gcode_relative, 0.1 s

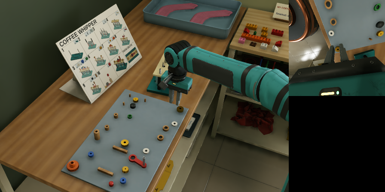R 427 -428 110, 0 0 -100, 93 -38 0, 17. Camera 458 527 980, 7 -74 -67, -100 -10 1

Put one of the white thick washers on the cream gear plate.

G91 G1 X-1.3 Y6.4 Z-8.2 A0.1 B-0.4 C2.4 S17.1
